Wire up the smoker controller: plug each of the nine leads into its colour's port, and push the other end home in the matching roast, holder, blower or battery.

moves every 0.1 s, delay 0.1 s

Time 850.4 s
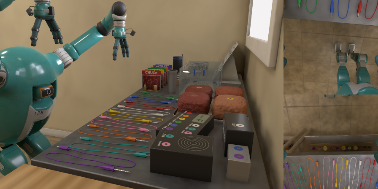C515 R404508494499600500531500595126t500425646i512574647m488574647e382481430 L471529561500600500469500405126t500575645i512426647m488426647e441493626

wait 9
R501500498t500501500i500499500m500499500 L498501498t500499500i500501500m500501500
R507498488t500509500i500491500m500491500 L489506490t500491500i500509500m500509500
R513496475t500512500i500488500m500488500 L479513480t500488500i500512500m500512500
R520498463t500511500i500489500m500489500e491511484 L470521471501501501500t500489500i500511500m500511500e509502487
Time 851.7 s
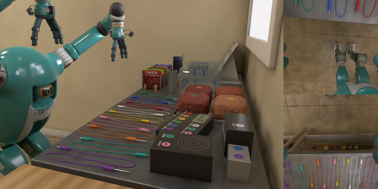C515 R406508491499600500531500595122t500430646i512569647m488569647e382482429 L468531558501600499469500405122t500570646i512431647m488431647e441493626

R524502455t500508499i500490499m500490499e482508482 L464528466502502501500t500491500i500511500m500511500
R527506451t500507500i500489500m500489500e478506483 L461533463502502501500t500493500i500511500m500511500
R528509450t500506500i500489500m500489500e481508484 L460535461502503502500t500494500i500511500m500511500
R528513449500500499500t500506500i500488500m500488500e488513484 L460537461502503503500t500494500i500511500m500511500
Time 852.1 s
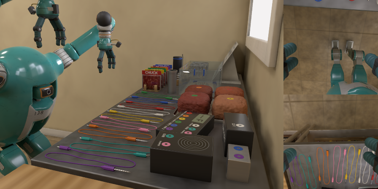C515 R417509471499600500531500595097t500441646i512555647m488555647e376486422 L452544543499600503467502406097t500559646i512445647m488445647e445492618

R528516449501499498500t500507500i500489500m500489500e492517484 L460537462502503503500t500494500i500511498m500511498
R527519450503499495500t500507500i500489500m500489500e490520483 L462534464502502502500t500493500i500511494m500511494
R526521451504499492500t500508500i500488500m500488500e487521482 L465530467502502501500t500492499i500512488m500512488
R524523453502498490500t500509500i500488500m500488500 L471525473t500491498i500512485m500512485
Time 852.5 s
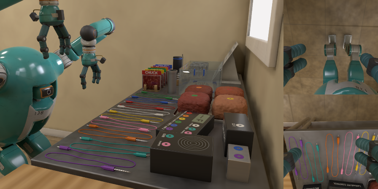C515 R430517448503600504530495595076t500449646i512542647m488542647e371493414 L435559526496600507463505407076t500552646i512459644m488459644e449491598

R523525455500498489500t500509500i500488500m500488500 L479519480500501501500t500491495i500511489m500511489
R522527460497499490500t500509500i500488500m500488500 L489510490t500491492i500511494m500511494
R520528465495500493500t500509500i500488500m500488500 L497503497t500490488i500510498m500510498
R516525473496500495500t500512500i500489500m500489500 L500500500t500488488i500505500m500505500
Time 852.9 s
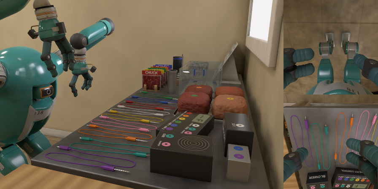C515 R439527431516599504527491596056t500458646i512530647m488530647e365502408 L427566519496600508461506408054t500542642i512471631m488471631e450492585

R511520480497500497500t500512500i500494500m500494500 Lt500490491i500505500m500505500
R506511489t500512500i500495500m500495500 Lt500492496i500505500m500505500
Rt500513500 Lt500494499
R500500501t500508498i500492498m500492498 Lt500495500
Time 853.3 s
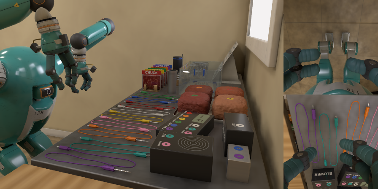C515 R444536421520598500526494596033t500471646i512521647m488521647e364506406 L427566519496600508461505408034t500529629i512478631m488478631e451492585

Rt500503500i500499500m500499500 Li500500499m500500499
Rt500502500 Lt500494498i500503499m500503499
Lt500497500i500500501m500500501
Ri500502500m500502500 Lt500497498i500503499m500503499 B507497499
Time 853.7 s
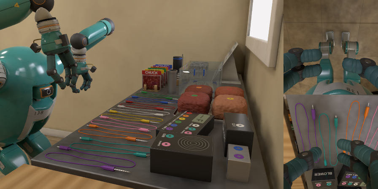C515 R444536422521598500526495596022t500478646i512518647m488518647e364506406 L427566519496600508461505408024t500522629i512481630m488481630e451492585

Lt500492496i500507497m500507497 B518491498
Lt500499501i500499500m500499500 B530484496
B540478495
B547474494
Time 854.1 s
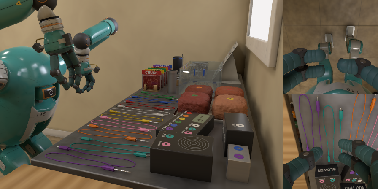C515 R450535414521598499527495596022t500480646i512519647m488519647e369506400 L434566511496600507461505408016t500518627i512484629m488484629e456492579

B552473494
B553472494
B551473494
B546476494
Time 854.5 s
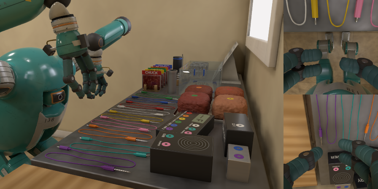C515 R466536393521598499529495596022t500480646i512519647m488519647e384506381 L452566490496600508459505409022t500520630i512481630m488481630e475492558

B538480495
B527485497
B515492498
hold
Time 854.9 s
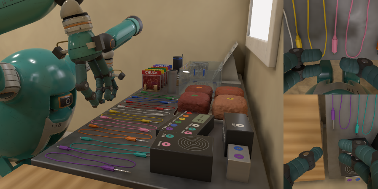C515 R476536379520598499530494595022t500480646i512519647m488519647e395506367 L463566477496600508458506410022t500520630i512481630m488481630e489492542

hold
hold
hold
hold
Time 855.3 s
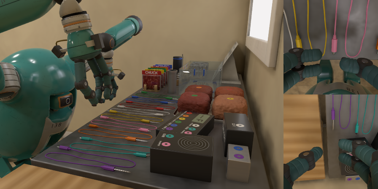C515 R476536379521598499530495595022t500480646i512519647m488519647e396506366 L463566477496600508458505410022t500520630i512481630m488481630e489492541

hold
hold
L502512501
L504525501
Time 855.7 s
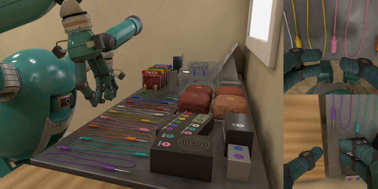C515 R476536379521598499530495595022t500480646i512519647m488519647e396506366 L463567476496600508458505410022t500520630i512481630m488481630e489492541

L503529501
L500526500500499500500
L499516500
hold
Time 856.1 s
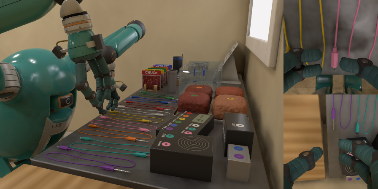C515 R476536379521598499530495595022t500480646i512519647m488519647e396506366 L464579477496600508459506409022t500520630i512481630m488481630e492497539

hold
hold
L500501500
L498502500
L497504500
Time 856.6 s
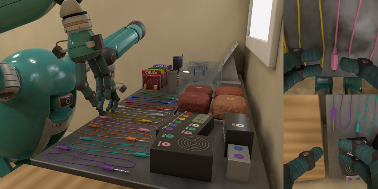C515 R476536379521598499530495595022t500480646i512519647m488519647e396506366 L464579477496600508459505409022t500520630i512481630m488481630e493498539

L496505500
L496505500500499500500
L497504500
L497504500e499498499
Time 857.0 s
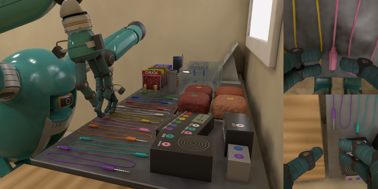C515 R476536379521598499530495595022t500480646i512519647m488519647e396506366 L462581477496600508459506409022t500520630i512481630m488481630e493498538

L497504500499499500500e499498499
L497504500e500500499
L498504501e500501498
L499505500
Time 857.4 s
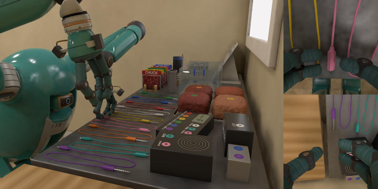C515 R476536379521598499530495595022t500480646i512519647m488519647e396506366 L461583477496600507460505408022t500520630i512481630m488481630e493498537

L500505500
L500505500
L500504500
L500504500
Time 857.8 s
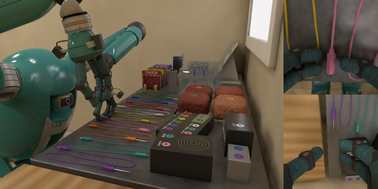C515 R476536379521598499530495595022t500480646i512519647m488519647e396506366 L461585477496600507460505408022t500520630i512481630m488481630e493499536

L500500500
hold
hold
hold
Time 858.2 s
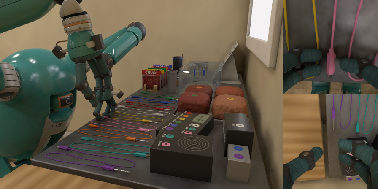C515 R476536379521598499530495595022t500480646i512519647m488519647e396506366 L461585477496600507460505408022t500520629i512481630m488481630e493499536

hold
hold
L501500500t500495500i500505500m500505500
L503501499
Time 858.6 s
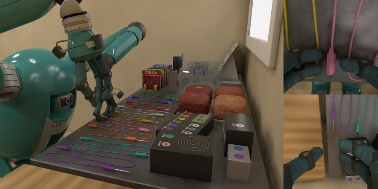C515 R476536379521598499530495595022t500480646i512519647m488519647e396506366 L461585477496600507460505408022t500520629i512481630m488481630e493499536

hold
Lt500497500i500505500m500505500
Lt500497500m500505500
Li500504500m500505500
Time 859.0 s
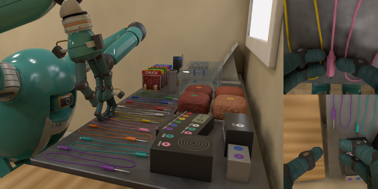C515 R476536379521598499530495595022t500480646i512519647m488519647e396506366 L462585476496600507460505408011t500515629i512486630m488487630e493499536

Lt500497500i500504501m500505500
Lt500501500i500504501m500499500
Li500499501m500501500
L500501500t500492495i500505497m500507496
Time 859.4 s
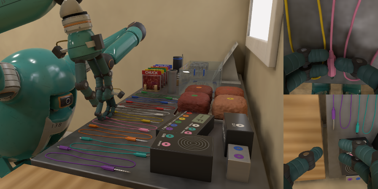C515 R476536379521598499530495595022t500480646i512519647m488519647e396506366 L462585476496600507460505408007t500514630i512490631m488489631e493499536

Lt500484490i500511493m500513492
Lt500482488i500514492m500515491
hold
Lt500483488i500514492m500515491
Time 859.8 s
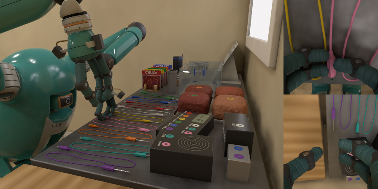C515 R476536379521598499530495595022t500480646i512519647m488519647e396506366 L462585476496600507460505408004t500512629i512490630m488491630e493499536

Lt500482487i500515491m500516490
L500498500t500481486i500516490m500517489
L503486498499501501500
L507472495497502503500
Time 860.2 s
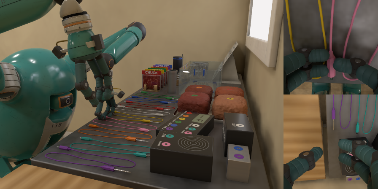C515 R476536379521598499530495595022t500480646i512519647m488519647e396506366 L462584476496600507460505408004t500511629i512490630m488491630e493499536

L512463492492505506500
L517461490487508509500
L520464488482510510500
L520469487479510509500e505512536
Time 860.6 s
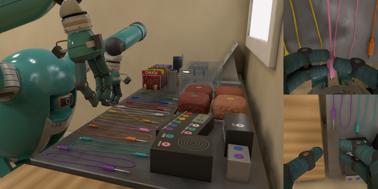C515 R476536379521598499530495595022t500480646i512519647m488519647e396506366 L468568472485599493452486413004t500511629i512491630m488490630e494499547

L520474487476510507500e504515535
L520478487475510505500
L520482488474509503500
L519484487473509502500
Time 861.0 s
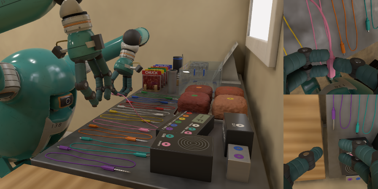C515 R476536379521598499530495595022t500480646i512519647m488519647e396506366 L476556466473588461443453433004t500511629i512491630m488490630e496506562

L518486487473508500500
L518487487472506498500
L518489486472504497500
L519490486472503495500e501527515
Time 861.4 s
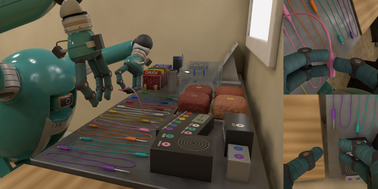C515 R476536379521598499530495595022t500480646i512519647m488519647e396506366 L484550460468569435437433460004t500511629i512491630m488490630e497517573

L519491485473500493500e501526513
L519492484473498492500e501529509
L520494483474496490500
L521495481476493489500
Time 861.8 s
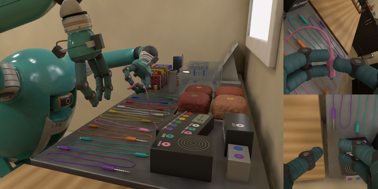C515 R476536379521598499530495595022t500480646i512519647m488519647e396506366 L492545453473540412429430490004t500511629i512491630m488490630e498529578

L522495479478489487500
L523497479481486486500
L519498481486487488500
L516498484491488490500e502458483
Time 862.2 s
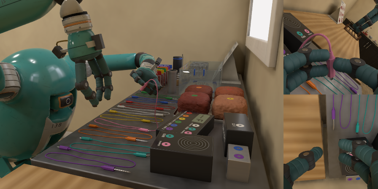C515 R476536379521598499530495595022t500480646i512519647m488519647e396506366 L503543444492513401417444499004t500511629i512491630m488490630e499537577

Re499497501 L517499486494487491500e501456479
L521501483496484489500e501462470
Re501504499 L526505478499480487500e500464458
L529505474503478485500e498465451
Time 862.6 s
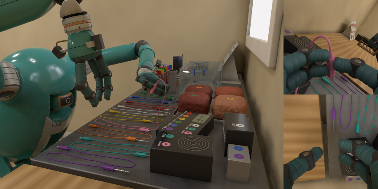C515 R476536379520598499530495595022t500480646i512519647m488519647e395505366 L511543437513502401411457487003t500511629i512491630m488490630e500522567

L529512474507478485500e495471446
L528512474509479485500e491474442
L528517474512480486500
L526522473512483487500
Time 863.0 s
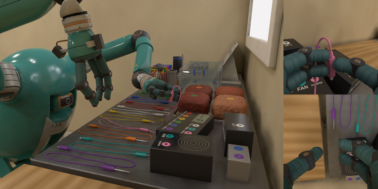C515 R476536379521598499530495595022t500480646i512519647m488519647e396506366 L526547424547503412413484453003t500511629i512491630m488490630e498509544

L524525474511485489500
L520527478509488492500
L515525482506491494500
L509518489503495496500
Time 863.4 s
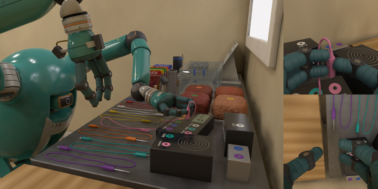C515 R476536378521598499530495595022t500480646i512519647m488519647e396506366 L536556415564507423423505436003t500511629i512491630m488490630e494509521

hold
hold
L499501500
hold
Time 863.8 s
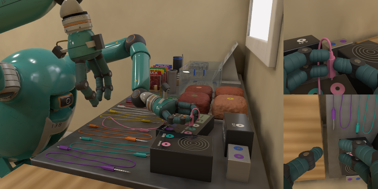C515 R476536379521598499530495595022t500480646i512519647m488519647e396506366 L538561413568506427426509433003t500511629i512491630m488490630e493513516

hold
L500501499
hold
hold
hold
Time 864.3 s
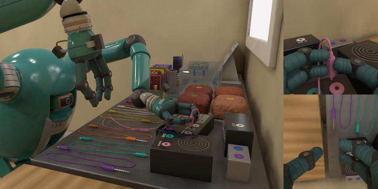C515 R476536379521598499530495595022t500480646i512519647m488519647e396506366 L538561412567506426426509433003t500511629i512491630m488490630e493513516

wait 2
L498501500
L495501500499500501500
L494501499
L495502500499500501500
L497504500
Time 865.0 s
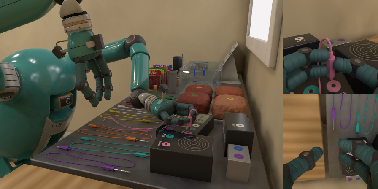C515 R476536379521598499530495595022t500480646i512519647m488519647e396506366 L537561412567506426426508433003t500511629i512491630m488490630e493513516

L499505500
L500505499
L500505500
L500506500
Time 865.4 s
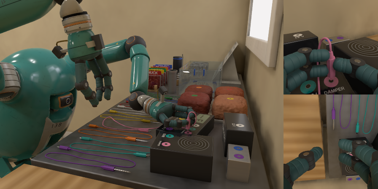C515 R476536379521598499530495595022t500480646i512519647m488519647e396506366 L536563412567506426426507433003t500511629i512491630m488490630e493515515

L500506500
hold
hold
hold
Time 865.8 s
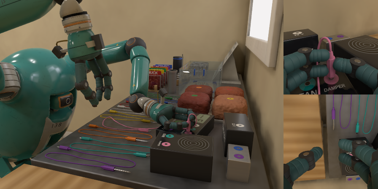C515 R476536379521598499530495595022t500480646i512519647m488519647e396506366 L536565412567506426426507433003t500511629i512491630m488490630e493516515

L500507501501500501500
L499512501
L499515501502500501500
L499518502502500502500
L499519502502500503500
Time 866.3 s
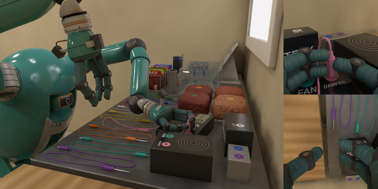C515 R476536379521598499530495595022t500480646i512519647m488519647e396506366 L536566412568506426426507433004t500511629i512491630m488490630e493517514

L499523502
hold
hold
L499517502
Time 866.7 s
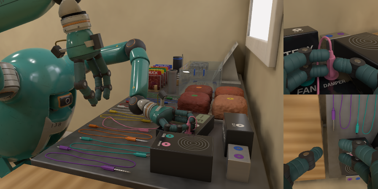C515 R476535379521598499530495595022t500480646i512519647m488519647e396506366 L536567412568506427427507433004t500511629i512491630m488490630e493518514

L499512502502500501500
L499506501500500500500
L500501501
L500500500499501500500
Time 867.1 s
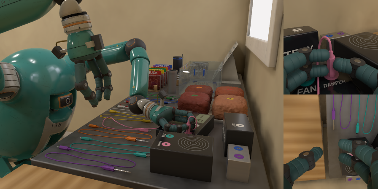C515 R476536379521598499530495595022t500480646i512519647m488519647e396506366 L536567412568506427427507432004t500511629i512491630m488490630e493517514

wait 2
L500500500
Lt500481486m500518489
Lt500487491i500510493m500512493
Lt500499497i500499498m500500498
Lt500508501i500491500m500492500
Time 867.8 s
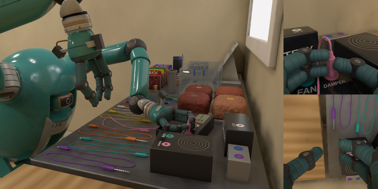C515 R476536379521598499530495595022t500480646i512519647m488519647e396506366 L536567412567506426426507433004t500511629i512491630m488490630e494518515

Lt500510501i500490500m500490500
Lt500510502i500490501m500490501
Lt500505501i500495501m500495501
Lt500501500i500499500
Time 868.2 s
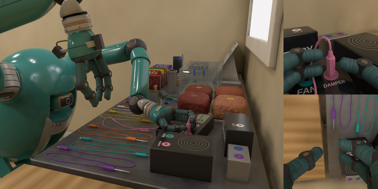C515 R476536379521598499530495595022t500480646i512519647m488519647e396506366 L536567412567506426426507433023t500521630i512481630m488481630e494518515

L499499501
L494497506m500501500
L489493513t500499500
L483483519
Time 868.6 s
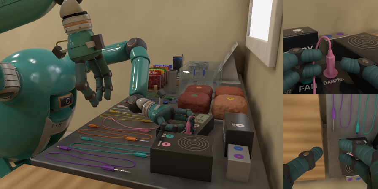C515 R476536379521598499530495595022t500480646i512519647m488519647e396506366 L535566413567506426426507433023t500521629i512481630m488480631e494517516

L480474522
L482471519499498502500
L486473514497497505500e493474512
L489475510492494511500e494481509
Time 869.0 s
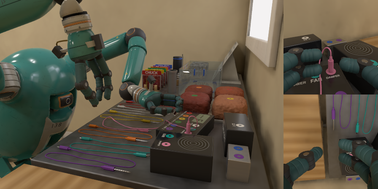C515 R476536379521598499530495595022t500480646i512519647m488519647e396506366 L527556422568506427427505432022t500520630i512481630m488481631e493506523

L490476509488490516500
L490478508486488519500
L489479508484488520500
L489483508484487520500
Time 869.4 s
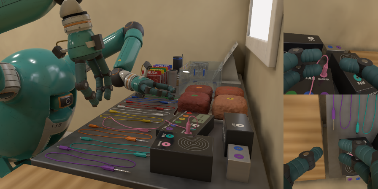C515 R476536379521598499530495595022t500480646i512519647m488519647e396506366 L522545427576512436441474424022t500520630i512481630m488481631e491499527

L490485508484486519500
L490487507484486519500
L489490507484487519500
L488493509484486519500
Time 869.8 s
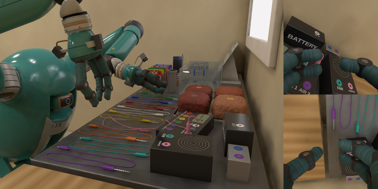C515 R476536379521598499530495595022t500480646i512519647m488519647e396506366 L517539431583521449469441426022t500520630i512481630m488481631e490498527

L488495509484485518500
L488499508484485518500
L489502508483485518500
L490505508484484518500
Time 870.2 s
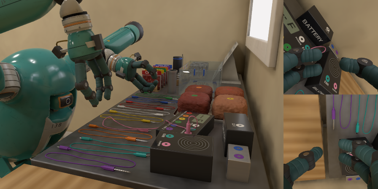C515 R476536379521598499530495595022t500480646i512519647m488519647e396506366 L511538435585534461505419441022t500520630i512481630m488481631e490499525

L491508507484484518500
L492510506484484518500
L493510505485483518500
L494511504486482517500e501508493
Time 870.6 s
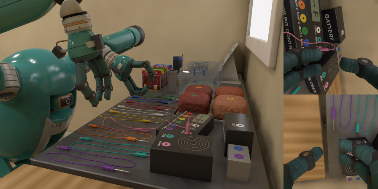C515 R476536379521598499530495595022t500480646i512519647m488519647e396506366 L507542438582549471540414468022t500520630i512481630m488481631e492504523

L495511504486482517500
L495512504486482517500
L496513504486481517500
L496513503487481517500
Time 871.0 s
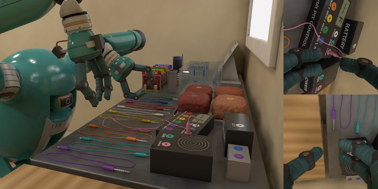C515 R476536379521598499530495595022t500480646i512519647m488519647e396506366 L505546440575563480563423496022t500520630i512481630m488481631e493508520

L496513503488481517500
L497514503489481518500e503506502
L498515503489480518500e502502503
L498514503490479517500e503507502
